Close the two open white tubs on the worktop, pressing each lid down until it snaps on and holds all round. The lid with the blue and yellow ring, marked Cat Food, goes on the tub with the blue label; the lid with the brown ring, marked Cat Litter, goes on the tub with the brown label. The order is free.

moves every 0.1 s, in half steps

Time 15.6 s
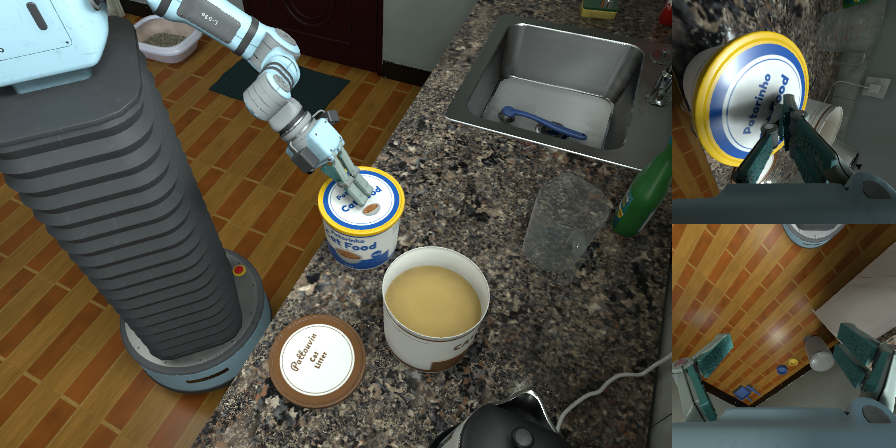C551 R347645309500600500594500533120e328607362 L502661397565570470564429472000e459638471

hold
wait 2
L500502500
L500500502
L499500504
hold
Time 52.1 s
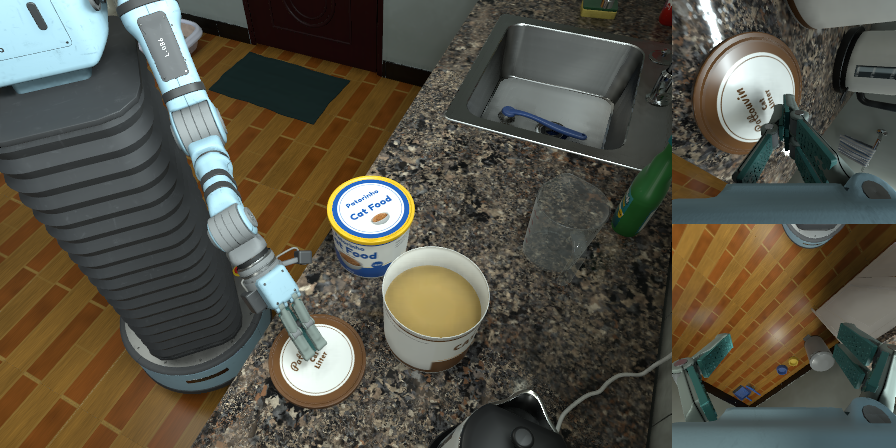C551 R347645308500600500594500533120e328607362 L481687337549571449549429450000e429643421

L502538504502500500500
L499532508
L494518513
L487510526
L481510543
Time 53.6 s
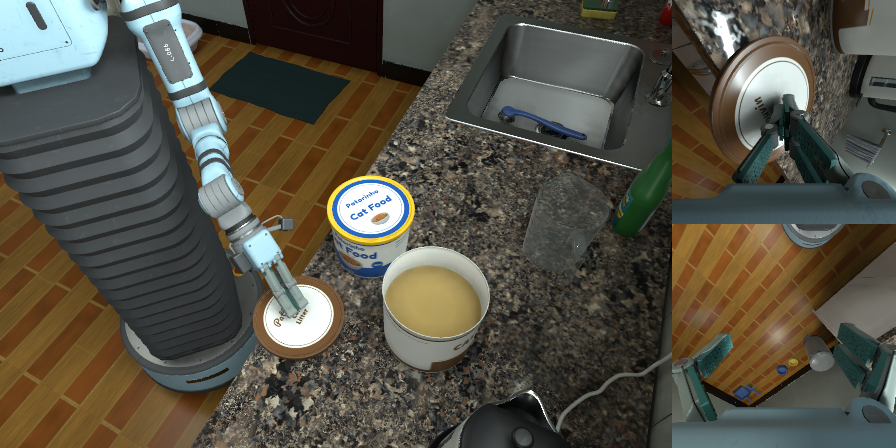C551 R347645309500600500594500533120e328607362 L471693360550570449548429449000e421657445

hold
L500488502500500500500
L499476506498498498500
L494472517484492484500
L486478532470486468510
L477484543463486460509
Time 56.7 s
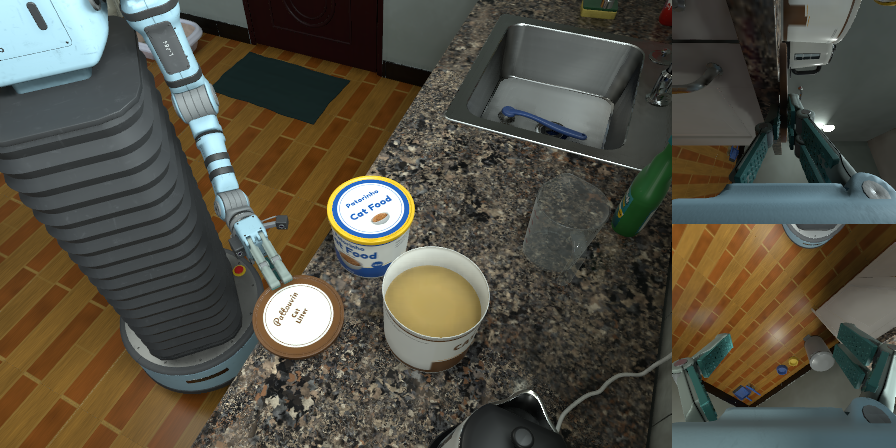C551 R347645309500600500594500533120e328607362 L462698375553500415500400500008e412661467

L498468496
L492442485496496499500
L485418476494492497500
L482402470493494495500
L482398468495496493500
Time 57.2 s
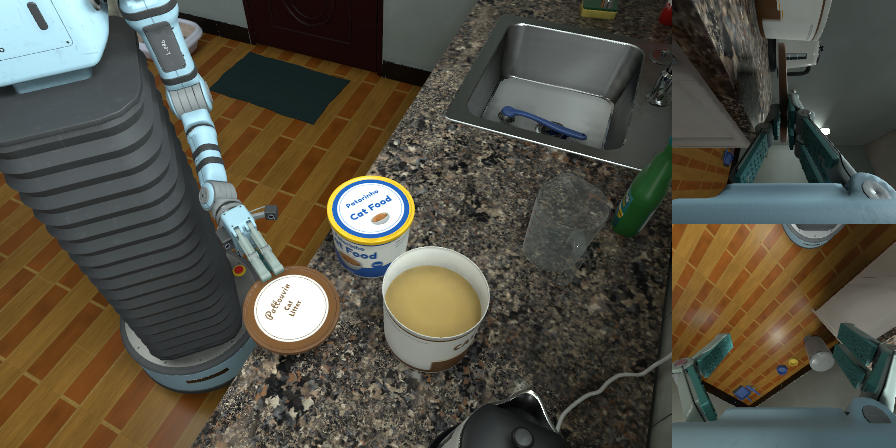C551 R347645309500600500594500533120e328607362 L459683370556498417499400501008e407661470

L492394469493496491500
L506396469493494489500
L530402468493486491500
L552412467493476495500
L575434470498466500500
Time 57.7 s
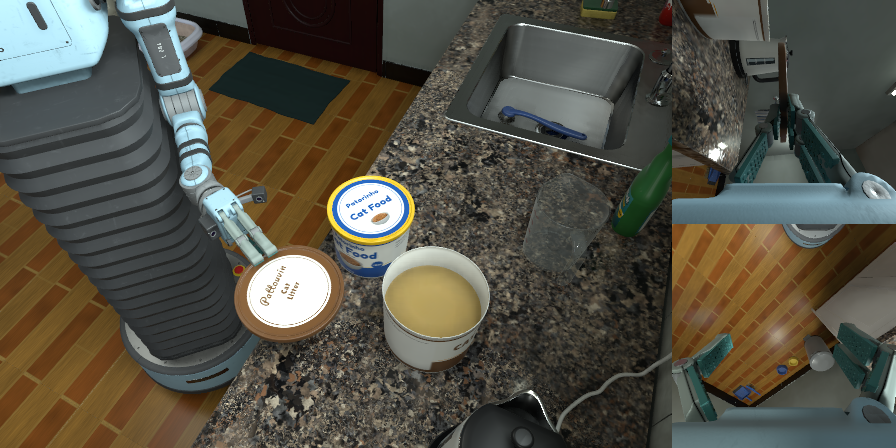C551 R347645309500600500594500533120e328607362 L463658362564490424492401507008e406662462

L591456472503456508500
L598472478505452511500
L602480481506450515500
L603482485506454515500
L601484487508458515500
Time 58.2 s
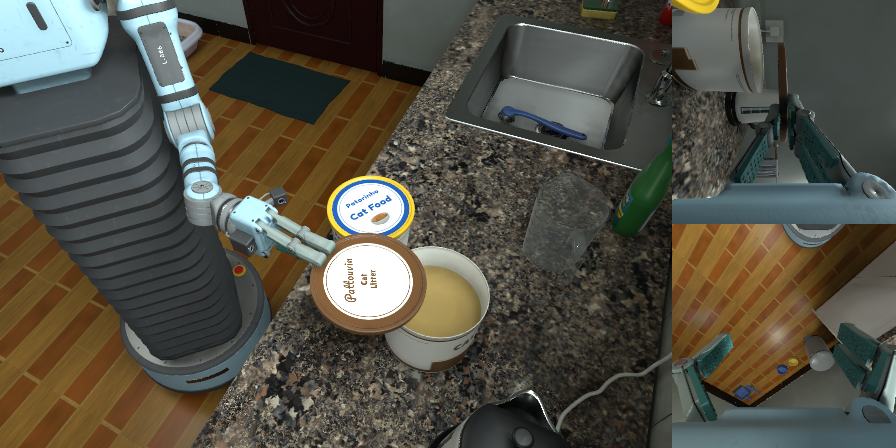C551 R347645308500600500594500533120e328607362 L489649355589497454498400502008e417656438

L601488489508464517500
L596496492508468519500
L570506497506478517500
L544512500504486514500
L518508502
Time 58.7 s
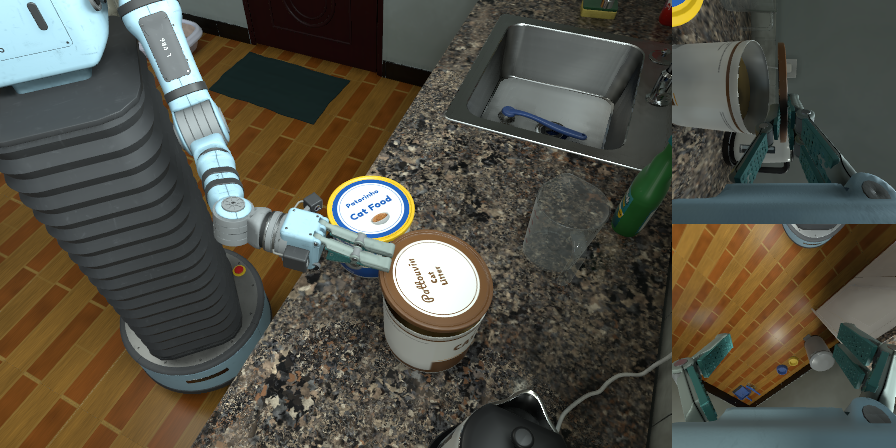C551 R347645308500600500594500533120e328607362 L510649353596511476511401497008e430643422

L504502503500496502500
hold
hold
L502510502502500502500
L504520503
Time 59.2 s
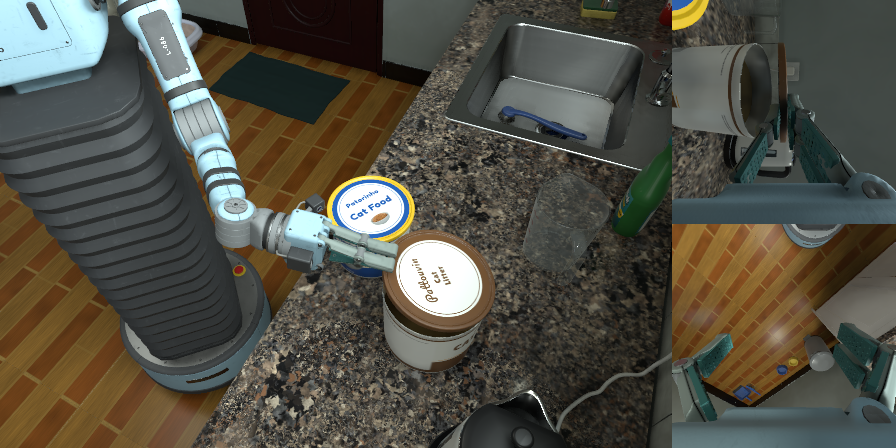C551 R347645309500600500594500533120e328607362 L510650353597513478513401497008e430642421

L502528504
L501528506500500502500
L495518505
L491508505
L490502503
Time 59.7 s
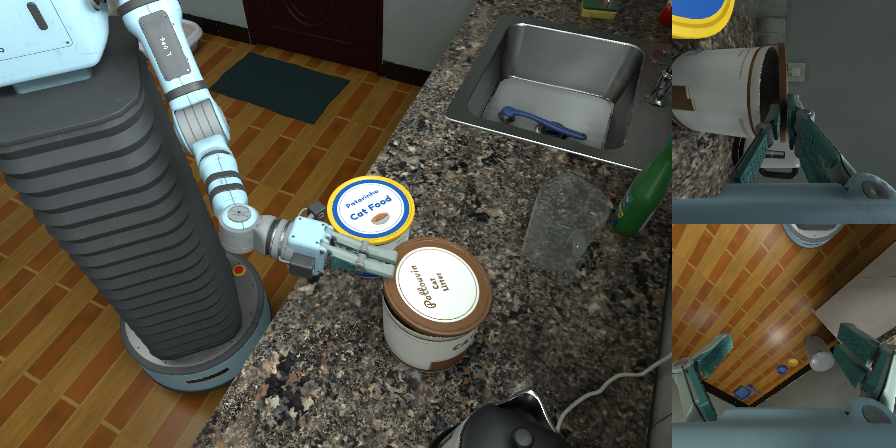C551 R347645308500600500594500533120e328607362 L510656354597514478513401496008e430643422

hold
hold
hold
L500500500500500500510
L500500500500500500508
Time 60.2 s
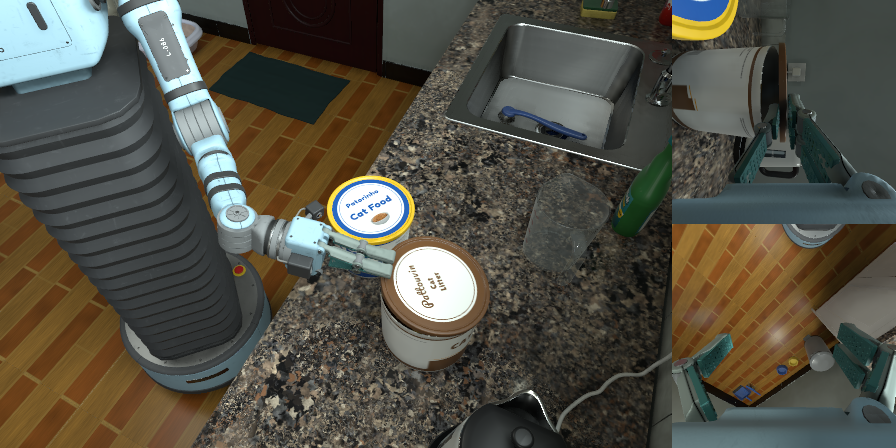C551 R347645308500600500594500533120e328607362 L510656355597514478513401496016e429643422

hold
hold
L496498501501498508500
L492498503505498522500
L480498504507500527500
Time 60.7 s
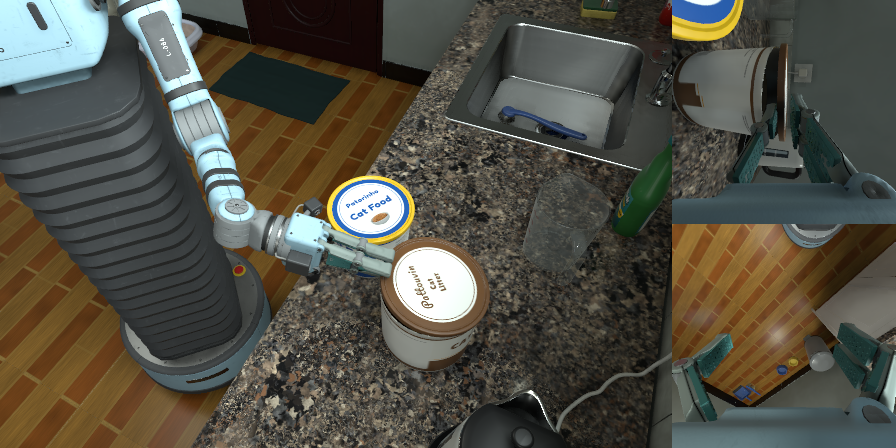C551 R347645308500600500594500533120e328607362 L509655355595523479523403494016e430643422

L467500506506502528500
L465500507504502520500
L476498505
L490500503
L498500500500498500500
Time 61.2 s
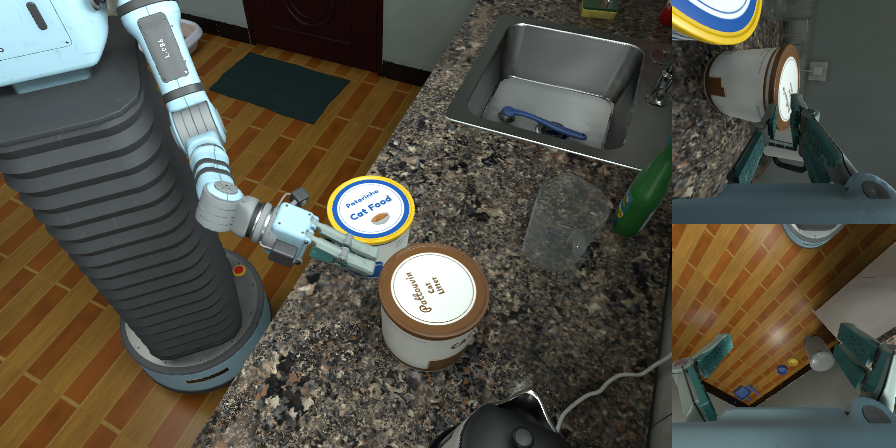C551 R347645309500600500594500533120e328607362 L502655356592534479533406491016e428645423

L500500500
hold
hold
L500488502500500500495
L506476499500502502491
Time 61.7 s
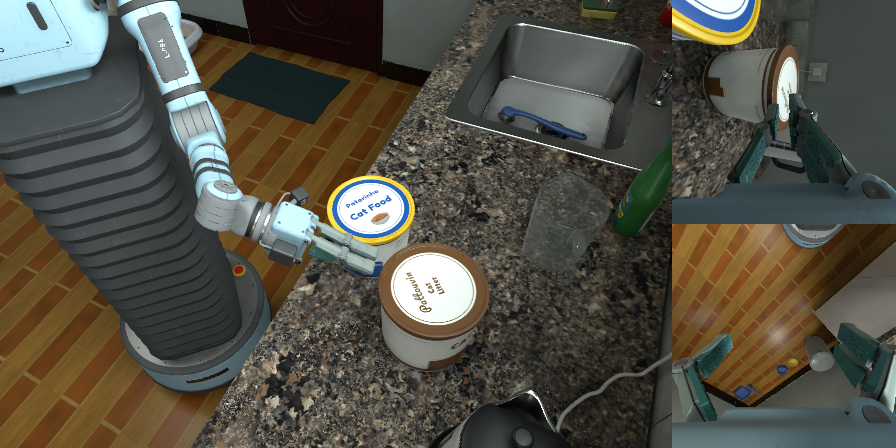C551 R347645309500600500594500533120e328607362 L503654356592535479534406491008e428644423

L533474494503512512500
L565482486507524521495
L586494481509534527500
L596502478510538531500
L584506481510534529500
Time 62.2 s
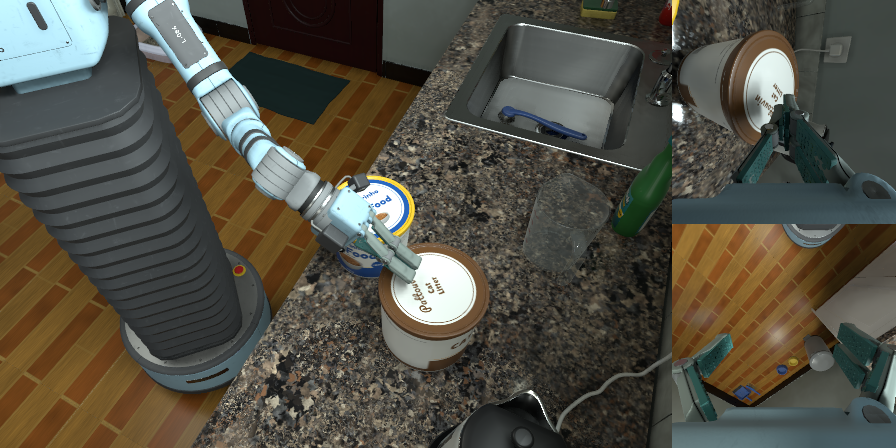C551 R347645309500600500594500533120e328607362 L522652351576554464548416475000e445634423

L571508487507530525500
L538516495502518514500
L512524500
L500528500500502500500
L498526500
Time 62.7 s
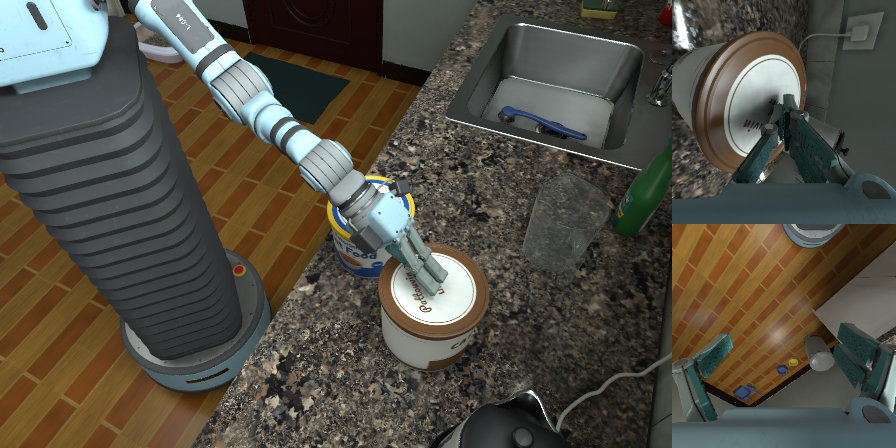C551 R347645309500600500594500533120e328607362 L529658350567561457552421467000e453624421

L500520500
L500524502
hold
hold
L502522500
